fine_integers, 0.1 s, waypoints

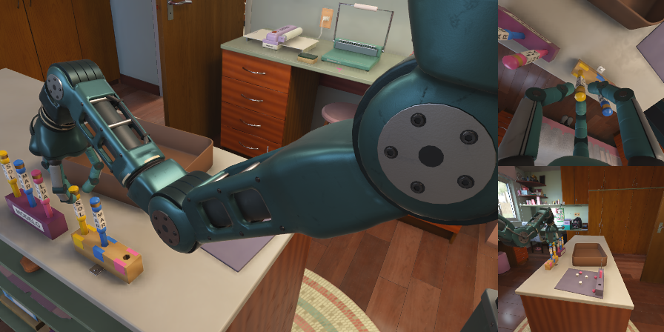R 609 -202 164, 0 -1 -100, -99 17 0, 25, tips 0 -21 152, 18 11 153, -18 10 152. Base. Camera 158 244 614, 20 -80 -56, -96 -28 6
60854,-20172,16390,20277,-23966,119,2534,0,-2112,15244,1835,1059,15283,-1784,1030,15239,0,0,0

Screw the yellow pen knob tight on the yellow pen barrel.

60852,-20176,16092,20278,-23966,120,2935,0,-2412,15244,2035,1159,15283,-2084,1230,15239,1,1,-1
